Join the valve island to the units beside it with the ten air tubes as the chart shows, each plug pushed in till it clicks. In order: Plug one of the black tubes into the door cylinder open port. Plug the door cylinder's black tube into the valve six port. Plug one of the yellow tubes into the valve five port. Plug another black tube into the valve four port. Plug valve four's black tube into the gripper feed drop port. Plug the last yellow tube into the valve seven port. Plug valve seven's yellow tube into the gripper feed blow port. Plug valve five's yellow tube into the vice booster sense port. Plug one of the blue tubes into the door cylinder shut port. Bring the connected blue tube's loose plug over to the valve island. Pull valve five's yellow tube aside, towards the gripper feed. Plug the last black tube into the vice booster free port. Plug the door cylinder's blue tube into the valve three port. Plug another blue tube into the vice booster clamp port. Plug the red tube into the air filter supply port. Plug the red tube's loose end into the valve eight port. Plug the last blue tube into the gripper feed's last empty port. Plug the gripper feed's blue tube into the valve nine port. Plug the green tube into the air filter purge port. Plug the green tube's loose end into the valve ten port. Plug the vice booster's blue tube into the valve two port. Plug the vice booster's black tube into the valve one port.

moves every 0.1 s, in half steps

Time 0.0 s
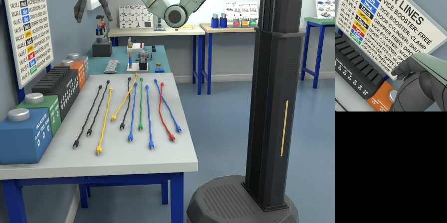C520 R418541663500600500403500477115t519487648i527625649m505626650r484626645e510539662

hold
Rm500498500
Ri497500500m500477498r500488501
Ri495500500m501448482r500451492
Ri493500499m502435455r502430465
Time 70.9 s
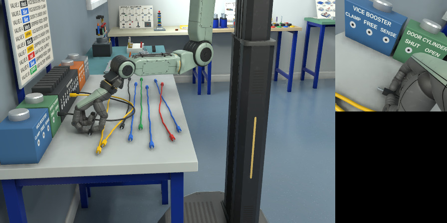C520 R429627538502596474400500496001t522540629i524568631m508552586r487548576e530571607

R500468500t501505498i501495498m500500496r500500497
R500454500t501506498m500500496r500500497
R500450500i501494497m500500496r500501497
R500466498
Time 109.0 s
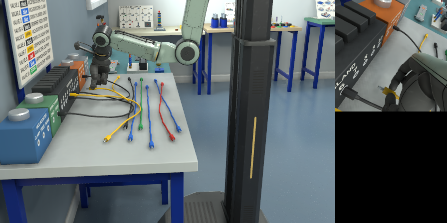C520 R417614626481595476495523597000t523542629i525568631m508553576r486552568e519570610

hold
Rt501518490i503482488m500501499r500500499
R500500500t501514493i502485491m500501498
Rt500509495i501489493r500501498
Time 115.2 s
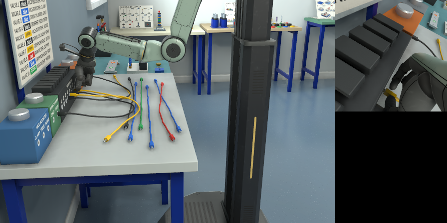C520 R401615626481595475488523597008t521536629i525574631m508554578r486551569e505567610

Rt501497499i499504499m500498509r500499506
R502500500500502498500t500501500i499501500m500499509r500499507
R520502499500508498500t500503500r500499505
R536504497500512496500m500500504r500498505
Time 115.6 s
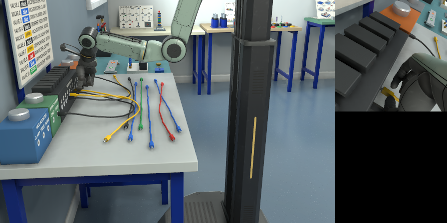C520 R404616626481595476492523597009t522536628i524576631m508552588r486550577e506567610

R528502499500510496500
R510500500r500499502
hold
Ri500498500
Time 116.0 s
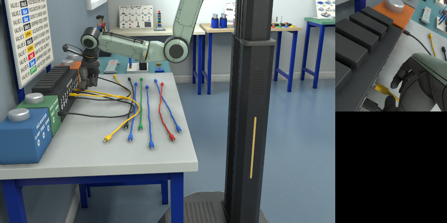C520 R406616626482596477495523597008t522537628i524576631m508552589r486549579e508567610

Rt500503501i500495500
hold
Rt500503500i501495500
Rt500502500i501495500
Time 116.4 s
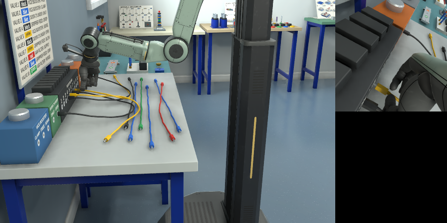C520 R406616626482596477495523597002t522540629i524571631m508552589r486549579e507567610

Rt500503500i501495500
Rt500503500i500495500
Rt500504500i500495500
Rt500504500i500496500
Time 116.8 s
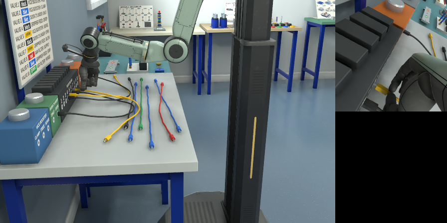C520 R406616626482596477495523597000t522544629i525565631m508552589r486549579e507567610

Rt500504500i500496499
R498500500t500501499i500498499
R488496500t501504497i501495497m500500499r500500499
R478494499m500500498r500500498
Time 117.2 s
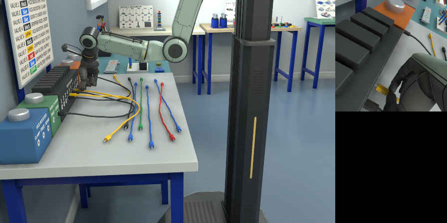C520 R406615626482596477496523597000t522544629i525564631m508552589r486549579e507567610

R470492495t501505498i501494497m500500497r500500497
R464488491t501505498m500500497
R464488493t501506497i501493496m500500497r500500498
R468490499i502492495r500500498
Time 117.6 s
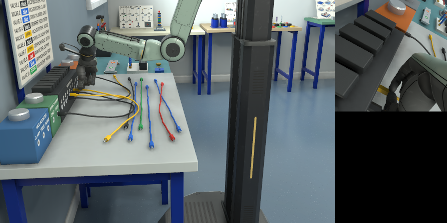C520 R404614626483596477496523597000t522546629i525565632m508552585r486549576e503566610

R468492503t501506497i502491495
R468496507i502490495m500500499r500501498
R470500505t501507496i502490494m500500498
R474504499t501508496i502490494
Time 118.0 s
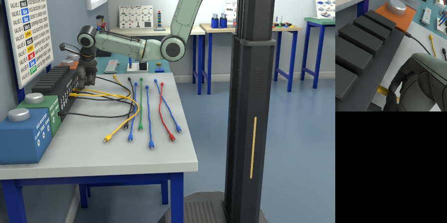C520 R404615626483596477496523597000t522545629i525564632m508552583r486550574e503566610

R490506498t501509496i502489494r500500499
R506504496t502510495
R508504496i503488493m500501499
hold
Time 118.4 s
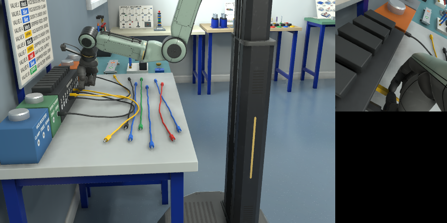C520 R404615626481596477495523597000t522545629i525564632m508552583r486549573e506567610

Rt501512494i502487492m500501499r500500499
hold
Rt501513493i499486490m500500499r500501499
hold
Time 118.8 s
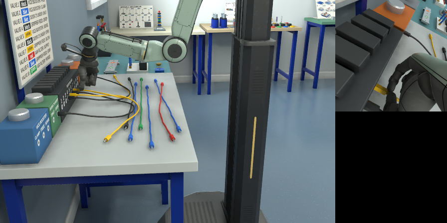C520 R405615626482596477496523597000t522545628i526564633m508553581r486550572e506567610

Rt502513493i500485490m500500499r500501499
Rt502508495i502491493m500500501r500499501
Rt501500499i500502497m500500503r500498505
Rt501494500i499509498m500497506r500498508
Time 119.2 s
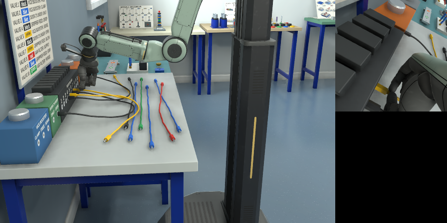C520 R405615626482596477495523597000t521545628i525565631m508553582r486549573e506567610

Rt501493501i499510499m500498505
Ri499509501m500499504
Ri499503501m500501502
Rm500501502
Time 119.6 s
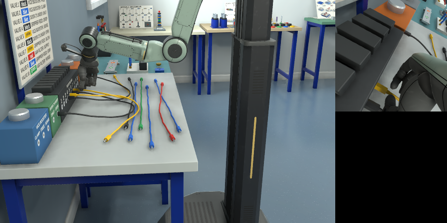C520 R405615626482596477495523597005t522539629i524575631m508551588r486548580e506567610

R502496502i500499500
R510480506m499501502
R518464515500502500500
R527456537502514502500
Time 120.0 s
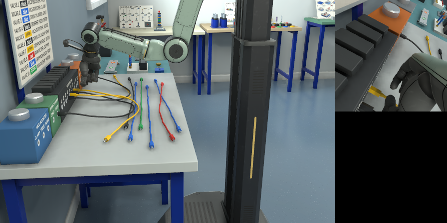C520 R407611628482596477496523597006t522538629i524574631m508552589r486548580e508567610

R532456561506524502500t500499500i500502500
R531470581508530500500t500497500i500503500
R527486593506534500500
R523496599506536500500
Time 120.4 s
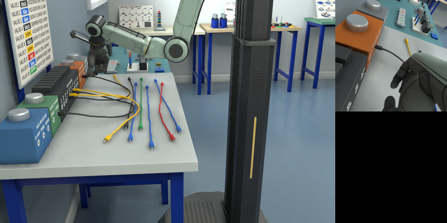C520 R414604647475596487520519596010t522536629i524577631m507553590r486548580e509568613

R521498599508536498500
R521500597510534498500
R519500599510534498500
R519500599508534498500
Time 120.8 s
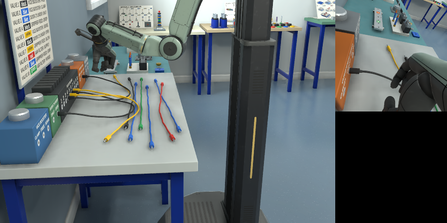C520 R418604669474597499544513589010t522535629i524577631m507553590r486548580e505566618

R519500599508534498500
R519500597508534496500
R519500599508534496500
R519500599508534496500
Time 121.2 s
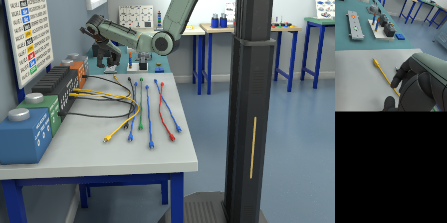C520 R423604691477597509565508575010t522535629i524577631m507553590r486548580e498563625

R519502599508534496500
R517508597508534496500
R517516595508534496500
R515528581506532496500
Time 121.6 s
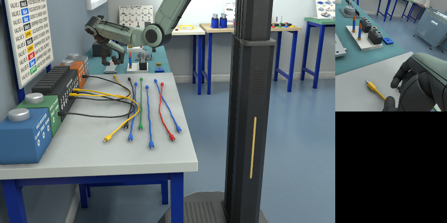C520 R427607713484597519583503556010t522535629i524577631m507553590r486548580e489556636

R514538564506526496500
R509542542504518496500
R505540524502510498500
R502526508
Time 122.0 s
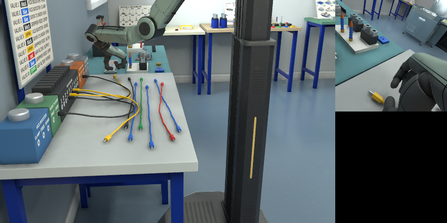C520 R429616721489597523589500546010t522535629i524577631m507553590r486548580e482550644

hold
hold
hold
R494518510
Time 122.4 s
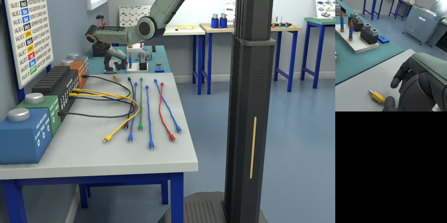C520 R429617721488597523589500546010t522535629i524577631m507553590r486548580e482550644

R489536520
R491542518
R494536512
R498528506
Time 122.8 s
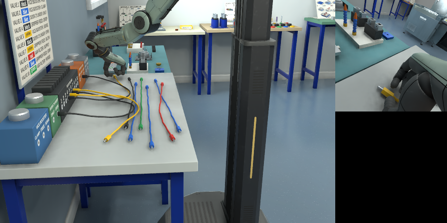C520 R427625725489597523589500546010t522535629i524577631m507553590r486548580e477544648

R500518502
R502510498
hold
hold
Rt500502500i500498500
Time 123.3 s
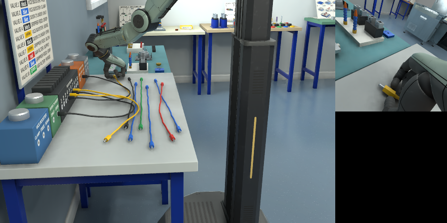C520 R427627725488597523589500546010t522535629i524577631m507553590r486548580e475542649

R500500500t500505500i500495500
Ri500495500
Ri500495500
Ri501494500
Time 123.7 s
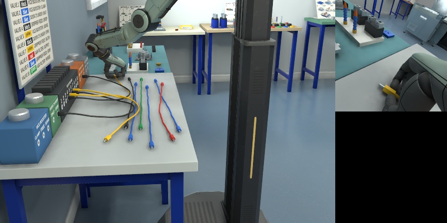C520 R427627725488597523589500546003t522540629i524572631m507553590r486548580e475542649

Rt500501500
Rt500498499i500499499m500500499
Rt500501498i500498498m501500497r500500498
Rt501504497i501496497m501500496r500500496
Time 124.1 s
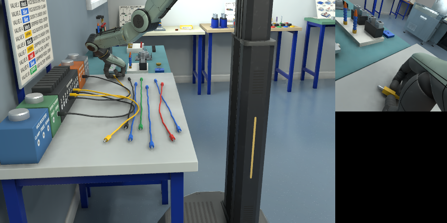C520 R427627725488597523589500546003t522539628i524569630m508553588r486548579e475542649

Rt501504498i501497498m500500496
R500498500i500497499m500500496r500500496
R500484500t500503500m500500496r500500497
R500468500t500504499i500497499m500500496r500500497
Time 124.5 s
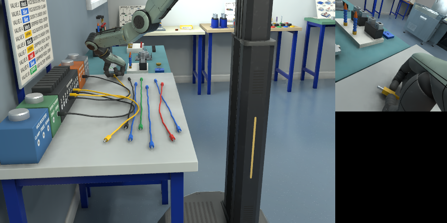C520 R427625725488597523589500546001t522540628i525568630m508553583r486548574e476543649

R500454500t501505499i501496499m500500496r500501497
R500450500t501506498i501495498m500500496r500501497
R500466500m500500496r500501497
Ri501494497m500501497r500501497
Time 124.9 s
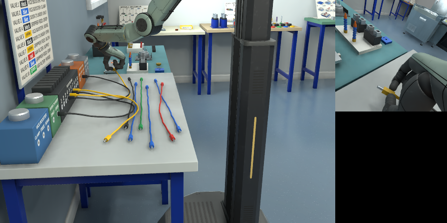C520 R427617725488597523589500546000t523541628i525568631m508553578r486549571e479546647

Rm500501498
Rr500501498
hold
R500496498500498500500t501508497i501492497r500501500
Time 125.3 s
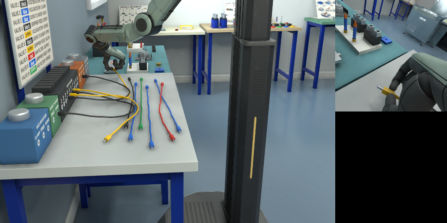C520 R427617725488597523589500546001t523541628i525568631m508554576r486551568e479546647

R496482494500492500500t501510496i501490495m500500502r500500501
R492466488500484502500t501511495r500500502
R491458484498474502500t501512495i502489494m500499503r500499502
R493458482498468500500t502513494i503488493
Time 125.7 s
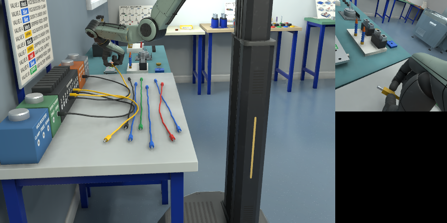C520 R425609722484597520581501559000t522541629i524568631m508553579r486550570e483551643

R493460482498464500500
R491462480498464502500t502514493i503487492
R491464476498464500500
R491466472498464500500t502514493i500485492
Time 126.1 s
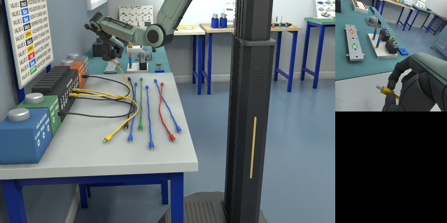C520 R423602718480597514564502577000t523542629i529567631m508553580r486550570e491557638

R489472468498464500500
R487482464498464500500t502516492i499485491m500501499
R487496460496464500500
R487508462496464500500t502515492m500501498r500501499
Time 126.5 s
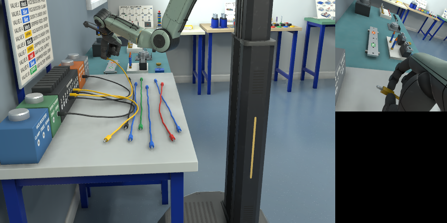C520 R420598708477597505537504593000t523542629i529567632m508554579r486550570e497561633

R485520467498464500500t502516491i499484489m500500498r500501498
R483528471498464500500t503517491m500500498
R481536477496464500500t503518490i499483488m500500498r500501498
R481538483496464500500t504519489i501482487
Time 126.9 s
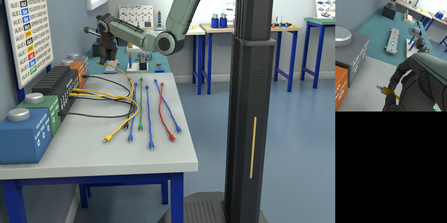C520 R416605702478598497511506599000t522542629i526567632m508554576r486551568e502564630

R484538487498468500500i502481487
R486536492498472502500t504520488
R484536491498482502500
R484538491
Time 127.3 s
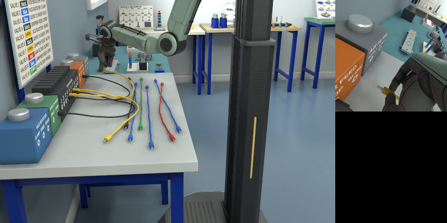C520 R413613700479597492493507600000t523542629i524567632m508554576r486552567e504564629

R488524494
hold
Rt504519489i504482488
Rt503515492i503486491m500501499r500500499
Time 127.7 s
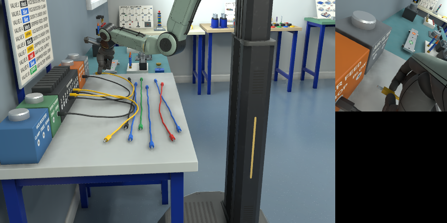C520 R412615699479597492493507600000t523542629i524567632m508554576r486552567e504564629

Rt502510495i502490494m500501498r500501499
Rm500500499
hold
R490500500500500498500r500499501
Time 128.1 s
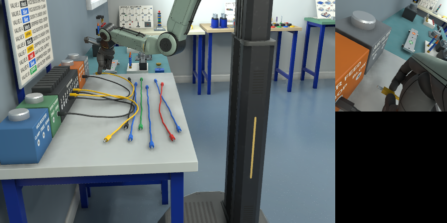C520 R412615699479597492494507600000t523541629i524567632m508554575r486553566e504564629

R470500499500500496500
R458498501500500496500
R458500499500500494500
R472500499t502511494m500500501
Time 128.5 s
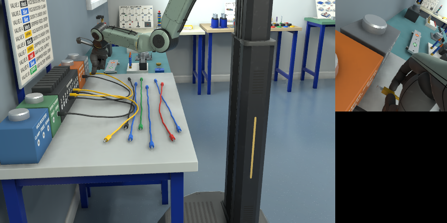C520 R403615699482598492494507600000t523541629i524567632m508554575r486552567e496561632

R488498500
Rt502512494i502489493
hold
hold
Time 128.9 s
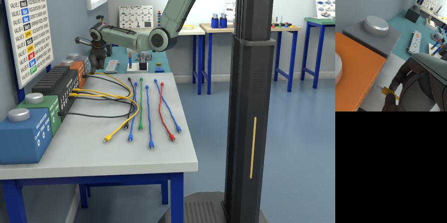C520 R403615699482598492494507600000t523541629i524567631m508554576r486552567e495560632

hold
R492500498
R486500498
R484498497
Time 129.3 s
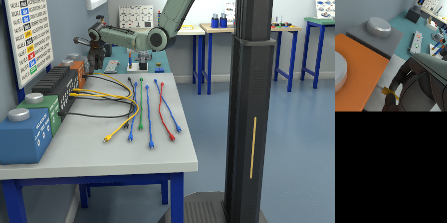C520 R401615699482598492494507600000t523541629i524567631m508554576r486552567e493560633

R488500500
R488500500
R488500500
Rt503514493i503487492
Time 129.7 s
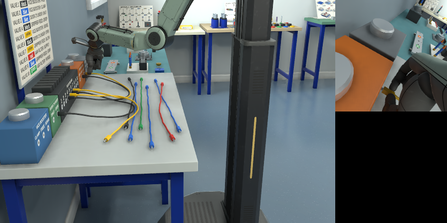C520 R399615699482598492494507600000t523541629i524567631m508554576r486552567e491558633

Rt503516492i503485491
R494500500t504518490i504483489
Rt503520489i502481487
Rt504520488i503480486
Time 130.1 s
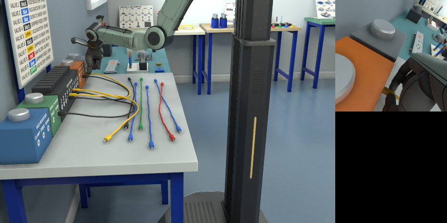C520 R398615699482598492494507600000t523542629i525568632m508554576r486552567e491558633

Rt504521488i504480487
hold
Rt504519489i504482488
R496500500t504521488i504480487
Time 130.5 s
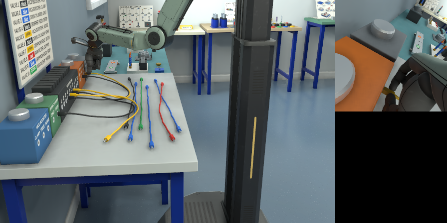C520 R398615699482598492494507600000t523542629i525567632m508554576r486552567e491558633

R494500500t504519489i504482488
R494500500t502509496i502491495
Rt501500500i501500500
Rt500499500
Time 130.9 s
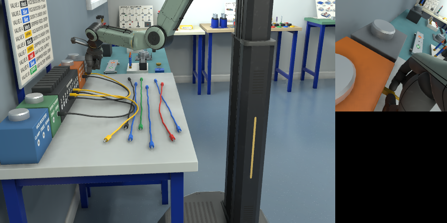C520 R398615699482598492494507600001t522541629i525568632m508554576r486552567e491558633

Ri500501500
Rt500499500i499501500
Rt500498500i499503500
Rt500493500i499507499m500499502r500499502
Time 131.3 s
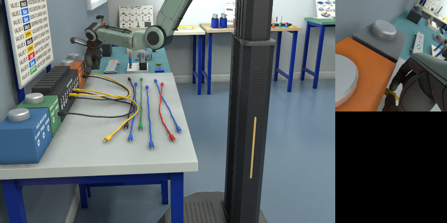C520 R398615699482598492494507600004t522539629i524570632m508554576r486552567e490558633

Rt500495500i499508499m500499507r500498506
Rt500498499i500505499r500497508
Rm500500507r500498508
R514502500500502502500t500502500m500500507r500499506
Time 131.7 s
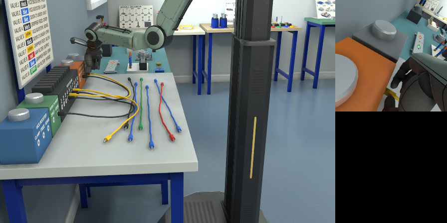C520 R398615699482598492494507600009t522536628i524576631m508553584r486548576e490558633

R532506501500502506500t500501500i500499500m500499507r500500505
R530506501t500504500i500496500
Rt500504500i500495500r500500501
Ri500495500
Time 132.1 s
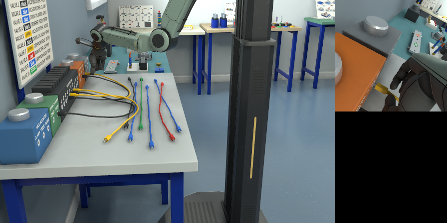C520 R402616699480598492494507600003t522540629i524572631m508552589r486548580e495561632

Ri501495500
Rt500501500i501495500
Rt500502500i501495500
Rt500504500i500495500
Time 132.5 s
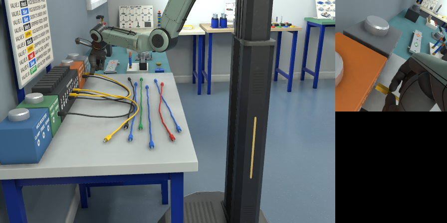C520 R402616699480598492494507600000t522541629i525567631m508552590r486548580e495561632

Rt500504500i500495500
R500500500t500504500
Rt500501499i500498499
Rt501505497i501495497m500500499r500500499
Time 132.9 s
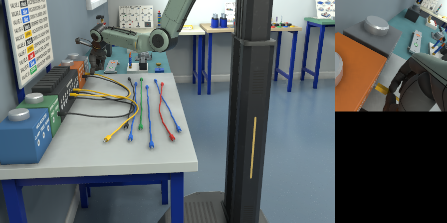C520 R402616699480598492495507600000t522543630i525565632m508552590r486548580e495561632

Rm500500497r500500498
R492498500r500500497
R480494499
R472492495m500500499
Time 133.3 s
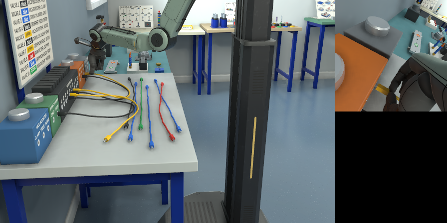C520 R401615699480598492495507600000t522544629i525564631m508552587r486548577e494560632

R466490491500500502500m500500499
R466488491
R470488495r500501499
R468488501
